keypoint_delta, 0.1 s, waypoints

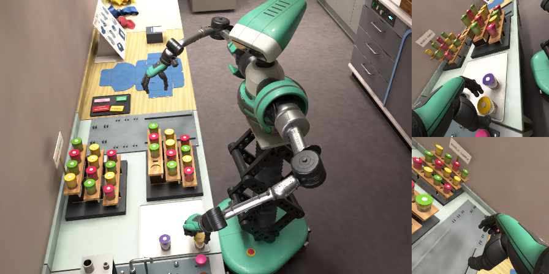R -254 1044 1641, 0 100 0, -98 0 -21, 69, tips 15 4 124, 21 89 126, 4 89 125, -13 89 122, -28 89 109. L -51 1234 947, 1 100 0, 70 0 -71, 51, tips 15 -13 125, 23 -80 126, 6 -80 126, -10 -40 66, -22 -39 59. Base. Camera 1297, -1 63 78, 100 2 0

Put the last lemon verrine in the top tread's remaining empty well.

R500500500504500500495500499t500500500m500500500l500502500 L500511500489501511511501490t500493500i500509500m500510500r500499499l501500499 B501500500
